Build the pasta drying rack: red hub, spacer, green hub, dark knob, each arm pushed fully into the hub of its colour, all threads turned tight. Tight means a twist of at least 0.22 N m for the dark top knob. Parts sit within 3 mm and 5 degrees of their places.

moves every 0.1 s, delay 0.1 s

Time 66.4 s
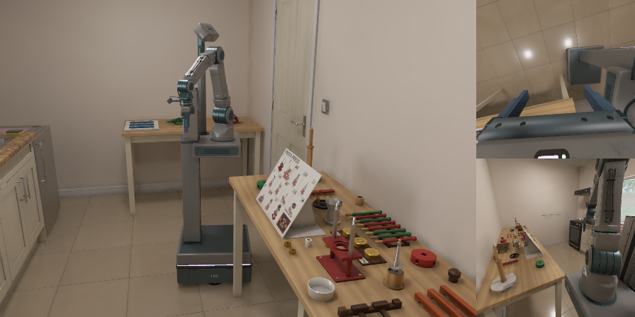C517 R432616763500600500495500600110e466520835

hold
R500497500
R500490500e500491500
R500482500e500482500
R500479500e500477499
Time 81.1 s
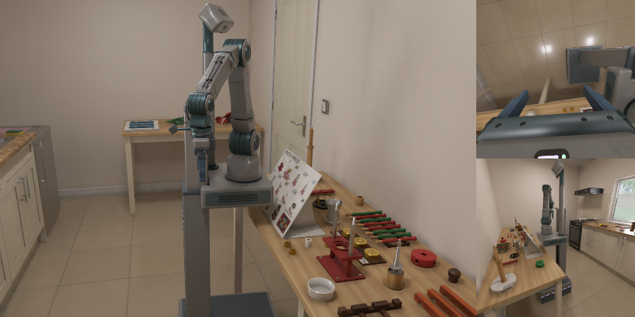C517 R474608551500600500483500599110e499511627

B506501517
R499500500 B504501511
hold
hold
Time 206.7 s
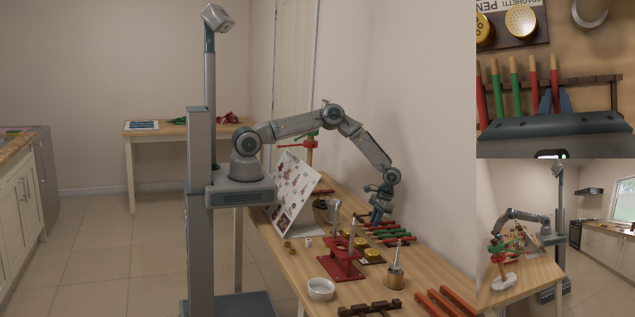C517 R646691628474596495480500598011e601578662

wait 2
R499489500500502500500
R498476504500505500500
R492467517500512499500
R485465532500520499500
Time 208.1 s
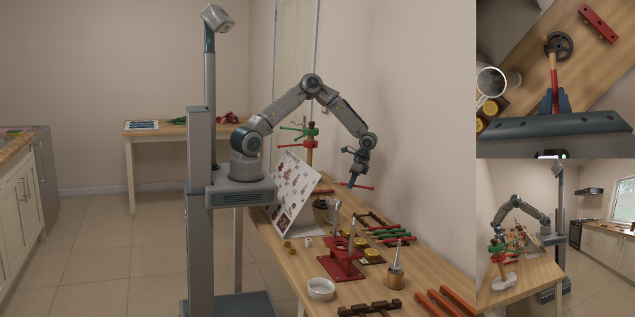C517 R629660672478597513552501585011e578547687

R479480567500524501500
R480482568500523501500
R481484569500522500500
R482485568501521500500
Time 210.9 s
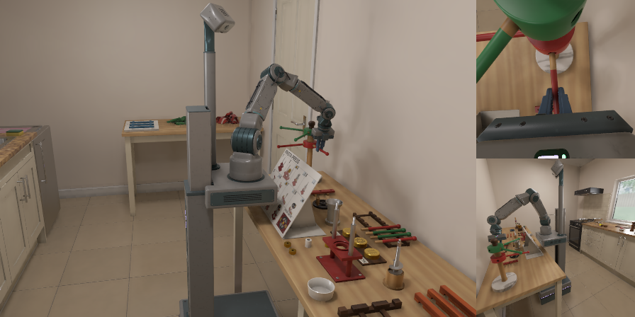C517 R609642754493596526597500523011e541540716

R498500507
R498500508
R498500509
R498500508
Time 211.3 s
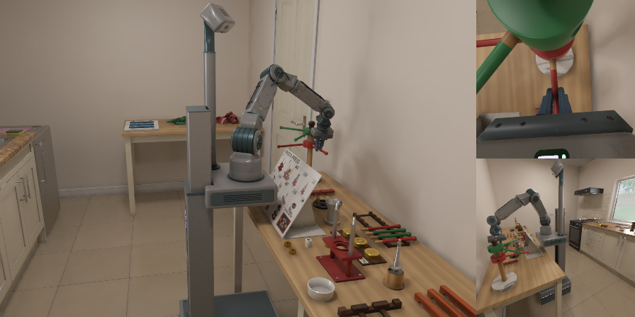C517 R609642756493596526597500523011e541541717

R498500506
R499499504
R499499503
hold
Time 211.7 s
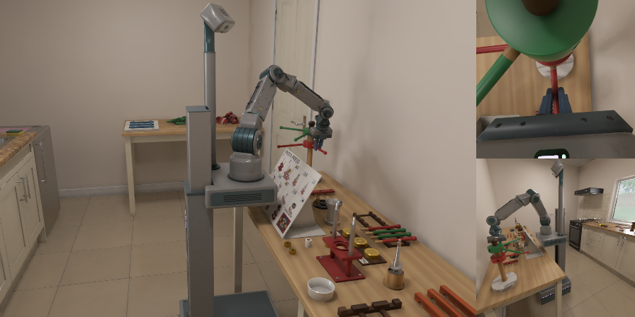C517 R608641759493596526597500523011e540542718

hold
R498501501495500519500
R496500501490500538500e556547508
R499501500e543537505
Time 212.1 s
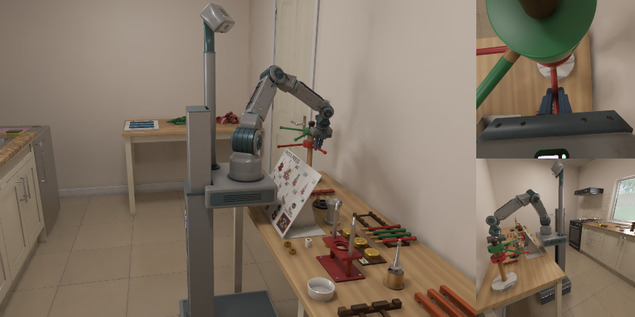C517 R607641759486596524597508523011e543544719

R501501502502500496500e492495500
R501499503509502469500
R502498504511502458500
R501499504508500471500
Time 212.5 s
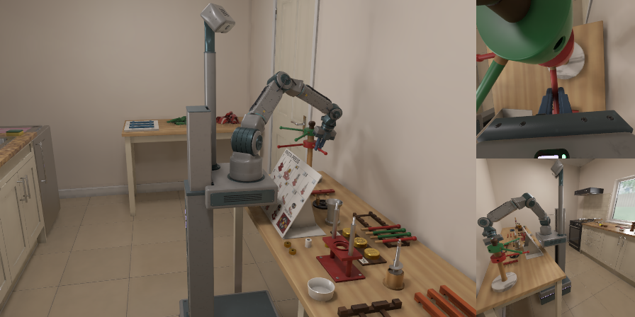C517 R608642759487596524597507522011e540542718

R499499502501499496500
R499500502498499511500
R500500502498499510500
hold
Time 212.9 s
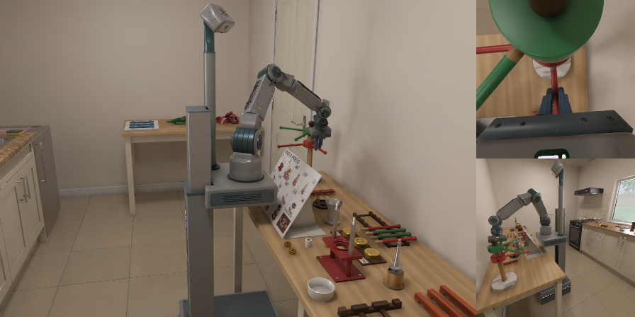C517 R608642759494596526597499524011e540542718

hold
hold
R499500502
hold
R498500503501500500517
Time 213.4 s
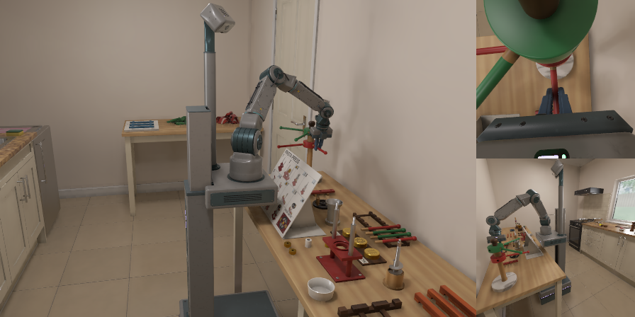C517 R608642759494597525597500523011e540542718

hold
hold
hold
R501496497
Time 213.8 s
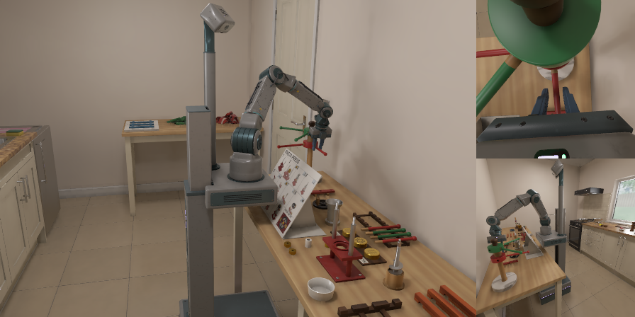C517 R608642760494597525597500524028e540542718

R502486494500501500500
R502472492502506501500e492486490
R499458492505518501500e481476483
R492449494508529501500e469467476
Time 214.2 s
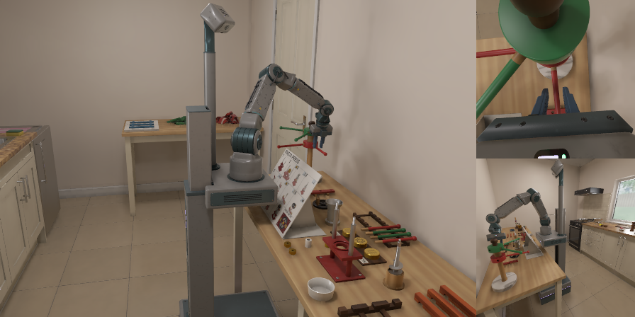C517 R608634758494596528598501518028e536536714

R480447498510534500500e457463469
R470454502511534498500
R463470504511534497500
R464486505509530497500
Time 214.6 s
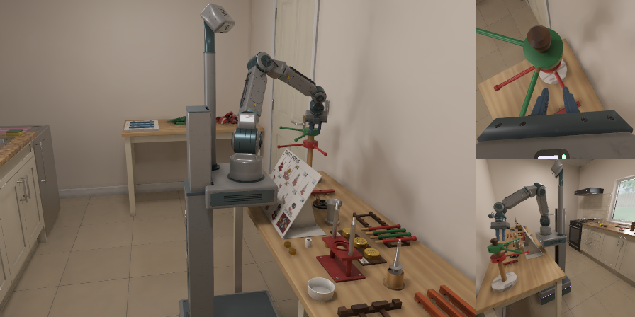C517 R601616758509592539597500477028e522525705

R471500505506521498500
R482506505504512498500
R492506503501506499500
hold
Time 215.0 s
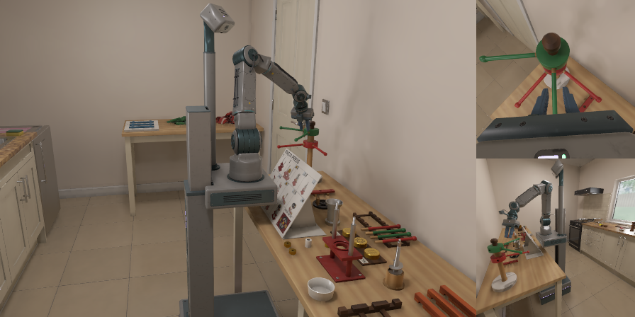C517 R589614760526587542585500447028e508519697

R500500500500500500500
hold
hold
R500510500
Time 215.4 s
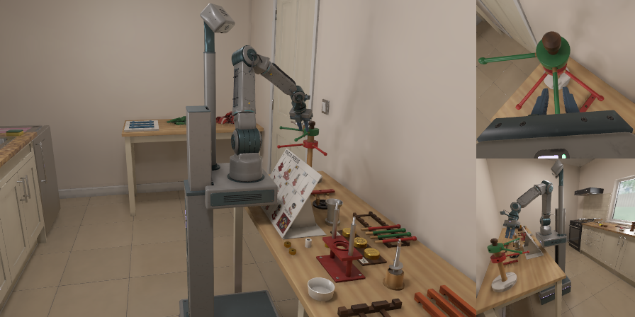C517 R589614760527587542584500445028e507519697

R500519500500501500500
R500523500
R500519499
R499513499
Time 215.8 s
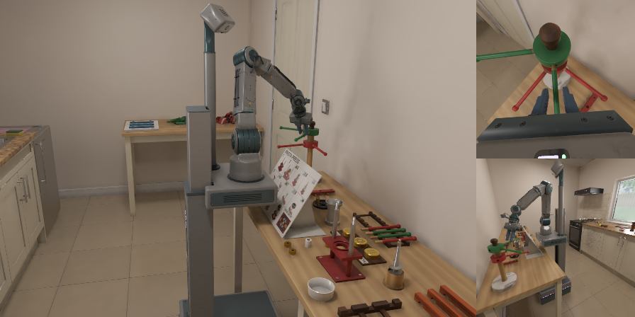C517 R589621760527587541583500445028e510521700

R500507500500500500472
hold
hold
hold
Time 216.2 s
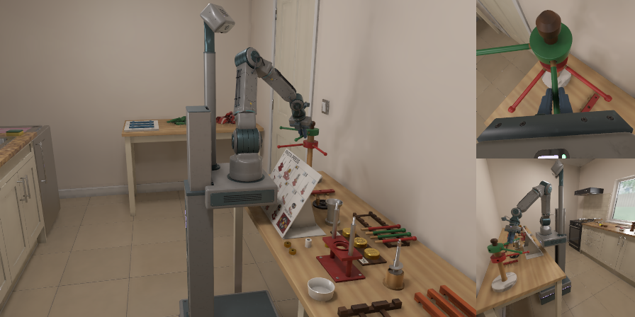C517 R589624760528587541583500445011e511522701

hold
hold
R498500501508500517500e522499499
R497499502517499533500
R497498502523499541500
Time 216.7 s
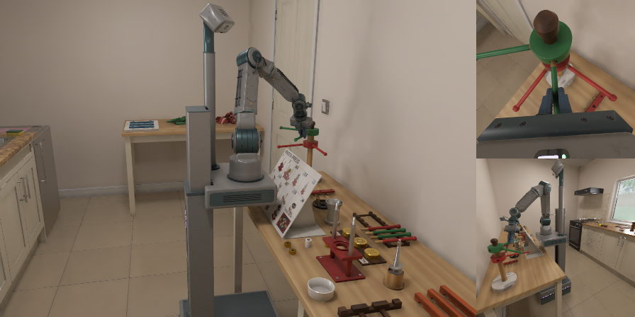C517 R588624760516587547582515445011e513521701

R497497503525500541500e556518510
R497496503525501540500
R499496502522501535500
R501498501507500510500
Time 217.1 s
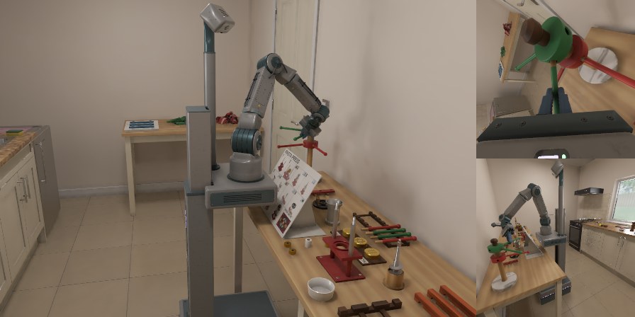C517 R587623761473561575557573462011e536527703

R502501500489501482500
R502502500478501465500e446476491
R503502499476500462500
R504502498476499462500
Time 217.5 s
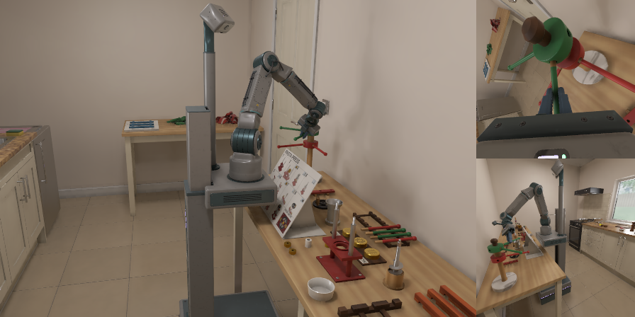C517 R588623761489576564571551452011e532525702

R504501498477499462500
R504501498477499461500e438508515
R504499499479499466500
R502499501494499490500
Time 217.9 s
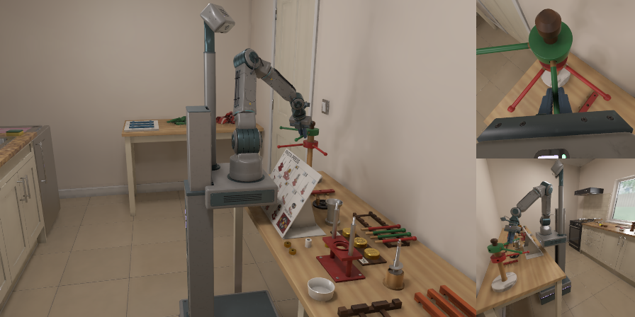C517 R589624760537588531582485445011e502526707

R499500503511499517500
R500500502522499534500
R499498504524500537500e562495487
R498497505524502537500e554508502
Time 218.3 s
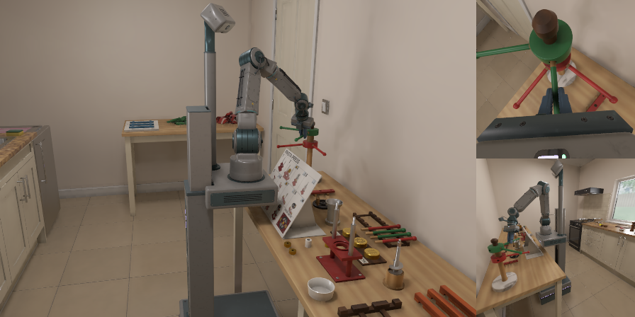C517 R588624760506586551581526448011e521522700

R499497504524502538500e553517509
R500497503525501538500e556524512
R501496503523501535500
R502498502508501511500
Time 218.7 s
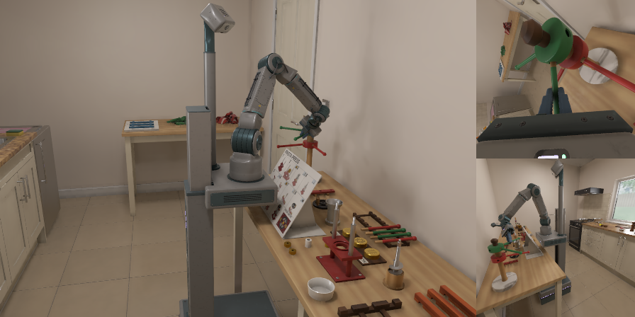C517 R587623762469556577554577465011e542530703

R503501500490501483500
R502502499478501466500
R503503499476501462500
R505503499476500462500e445486494
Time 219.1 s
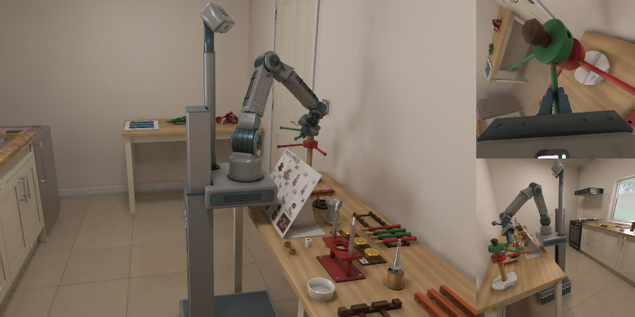C517 R588623761487575564571552453011e533525701

R505502498476499462500e444495503
R505501498476499461500e438507515
R505500499479499464500e435518525
R503499500493500487500e477507510
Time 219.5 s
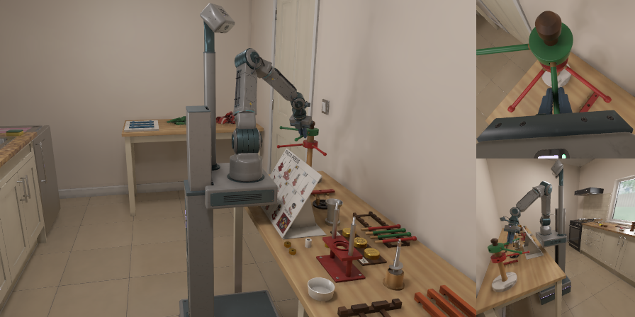C517 R589624760531588535583493445011e510523703

R500500502510500515500e530490488
R500500502521499533500
R500499503524500537500
R499498504524502537500
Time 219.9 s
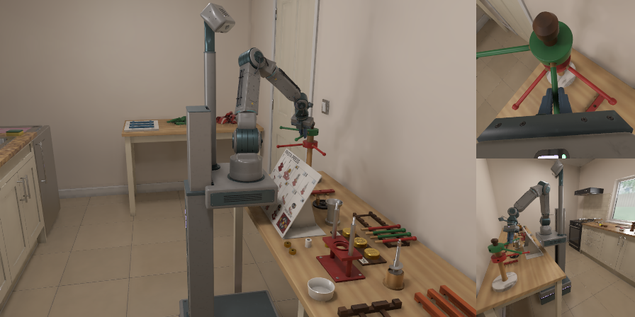C517 R589624761512587547583517447011e514522702

R499497504524502537500e552516508
R500497503524501538500e553524513
R501496503523502536500
R502498502509502513500
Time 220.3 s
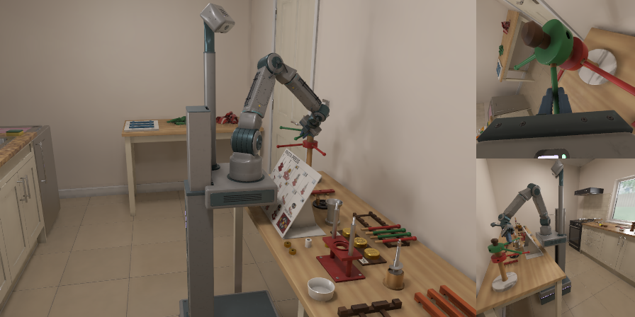C517 R587623762473562574559572462011e537527702

R503501500490501484500
R502503499478501465500
R503503499475501460500e442478492
R505503499475500460500
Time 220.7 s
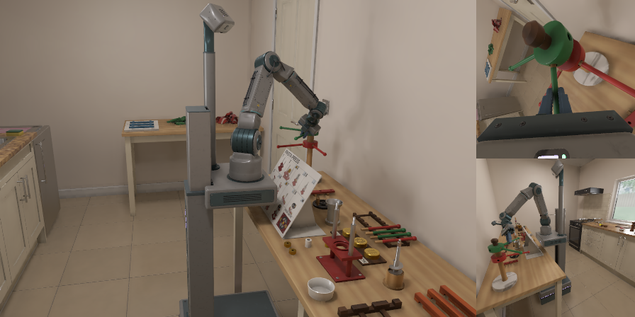C517 R588623762488576564571552452011e534525701

R505502499475499461500
R505500500483499472500
R503499501493499486500
hold
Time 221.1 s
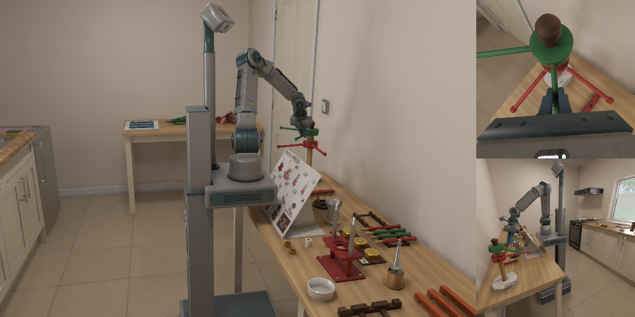C517 R589624761525589539583501445011e511522703

hold
R502499501501500499517
hold
hold
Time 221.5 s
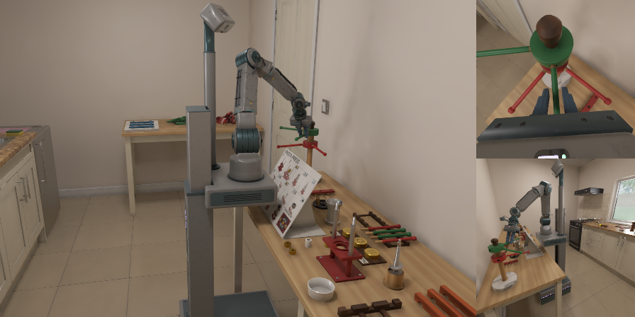C517 R590624761526588540584500445028e512522702

R500499500500500500500
hold
R498492496
R495484491500499500500
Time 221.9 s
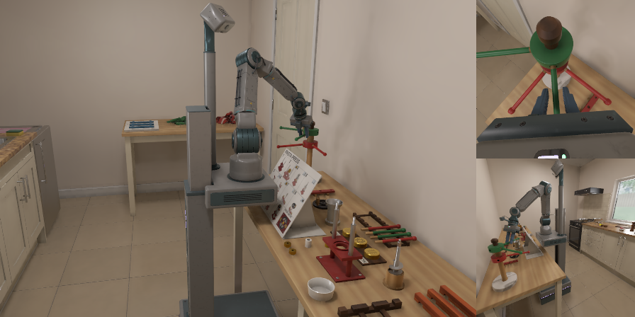C517 R590623761526588539584500445028e512522702

R493482491499489501500
R493487494497477501500
R496491497495465502500e519498493
R495491498493457502540e521503501
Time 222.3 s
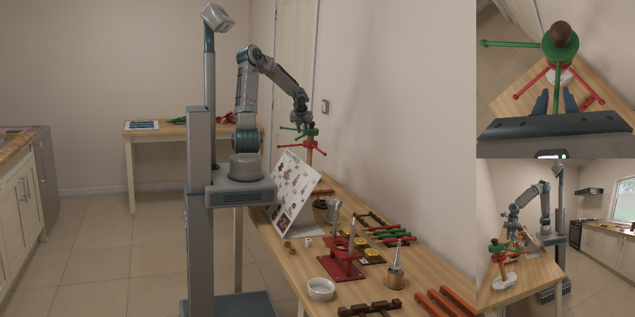C517 R587617759516589542593500464028e513518696

R495490498493453501540e522506507
R497491497493453499540
R500492497493453498534
R501491498493452497500
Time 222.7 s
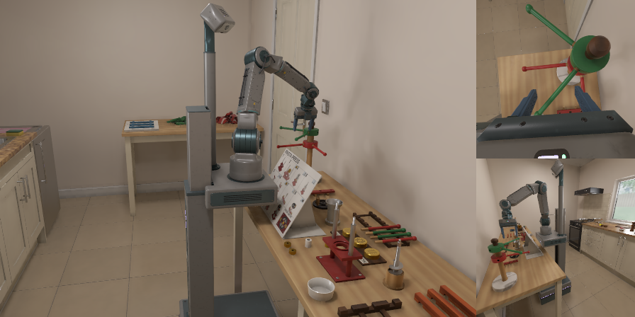C517 R586613757488594532593500536100e523521698

R502492499493452496500
R503493499495453495500
R505493500496453495500e511511513
R507493501497452494500
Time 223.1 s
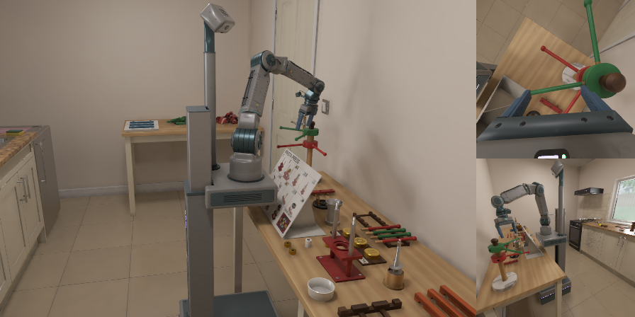C517 R587610757479597512550500587100e530526703

R509494504498452494500
R510495505499453494500
R511495506501453494500
R512496508502452495500
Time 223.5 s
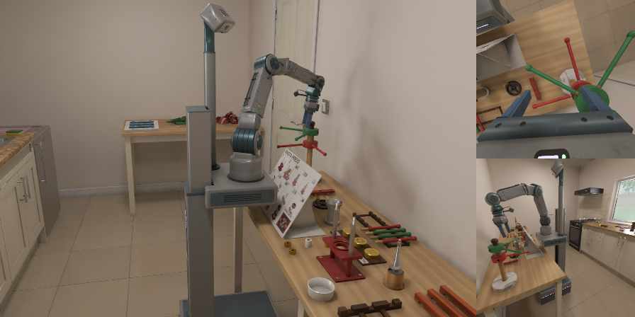C517 R590608758483599499493500600100e533528706

R513497511502452496500e508508507
R514498514502452496500
R514500517503452497500
R514500519503452498500
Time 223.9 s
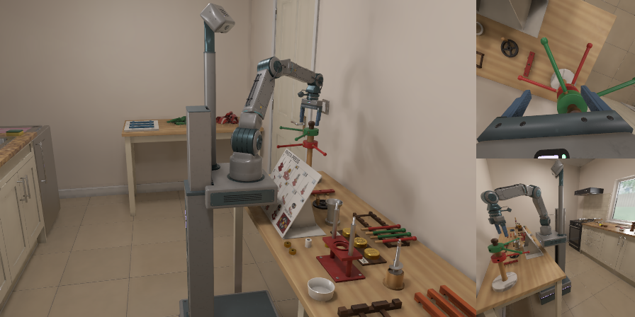C517 R596606764493600493425499566100e538532708

R514502522503452498500
R512504525504452499500
R508505526504453500500
R506505525504455500500
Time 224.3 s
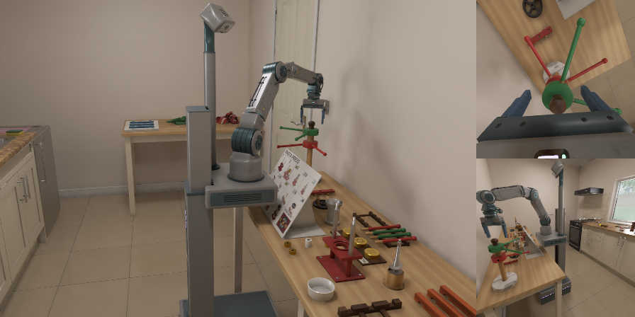C517 R601608773498600495401499513100e543536711

R503505521504463500500e507511507
R500504516503474500500
R499502508502485500500
hold
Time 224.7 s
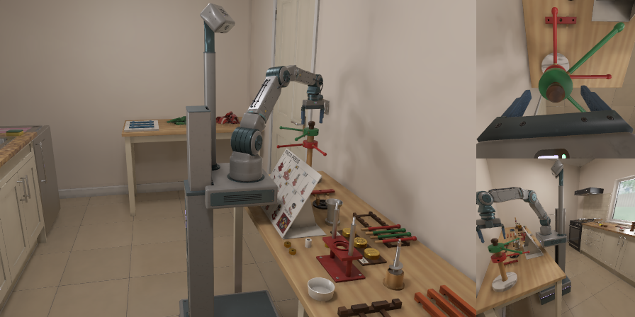C517 R602609781500600499406499466100e547541713

hold
hold
R500513500
R500525500
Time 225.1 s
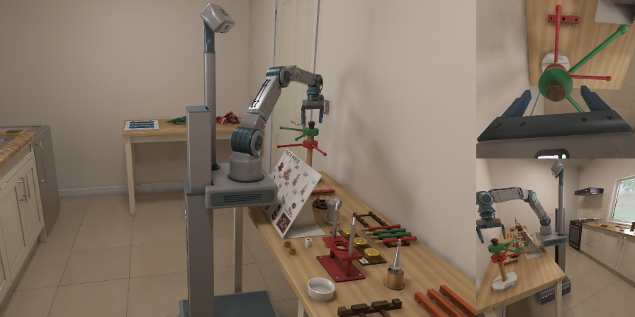C517 R602611781500600500407500464100e547541713

R500530499
R500524500
R500515499
R500508500500500500460
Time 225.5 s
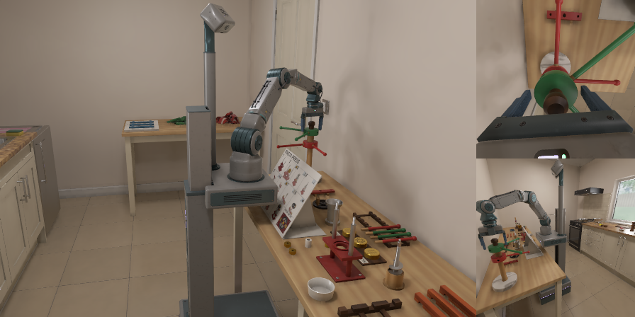C517 R602621781499600500407499464100e548543714

R500503500500500500460
R500501500500500500460
R500500500500500500490
R500500500500500500490
R500500500500500500490
hold
